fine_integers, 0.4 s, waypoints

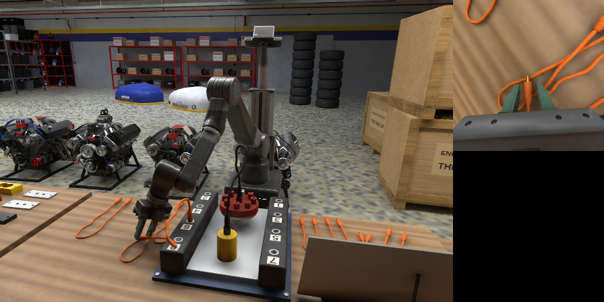R 669 -281 28, 17 -35 -92, -78 53 -34, 32. Base. Camera 1448 170 577, -93 -21 -29, -22 98 1
66924,-28069,2837,13967,-27436,6200,3155,0,0,0

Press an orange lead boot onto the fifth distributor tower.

66964,-28079,2845,13961,-27469,6216,3152,1,2,1
